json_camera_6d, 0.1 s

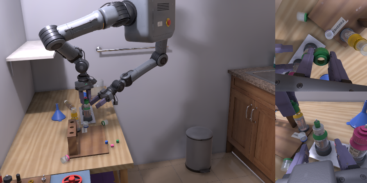R -271 81 1767, -68 57 -46, -67 -21 71, 60. L -304 54 1645, 3 95 31, -76 23 -60, 34. Base. Camera 717, -3 -95 -31
{"right": {"position": [-0.271, 0.081, 1.767], "rotation": [-0.308, -0.793, -0.525, -0.666, -0.214, 0.715], "gripper": 0.060}, "left": {"position": [-0.304, 0.054, 1.645], "rotation": [0.644, 0.219, -0.733, -0.764, 0.226, -0.604], "gripper": 0.034}, "base": [0.000, 0.000, 0.000]}

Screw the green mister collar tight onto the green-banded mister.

{"right": {"position": [-0.271, 0.081, 1.767], "rotation": [-0.309, -0.793, -0.525, -0.666, -0.214, 0.714], "gripper": 0.060}, "left": {"position": [-0.312, 0.025, 1.684], "rotation": [0.567, 0.239, -0.788, -0.823, 0.204, -0.530], "gripper": 0.000}, "base": [0.000, 0.000, 0.000]}
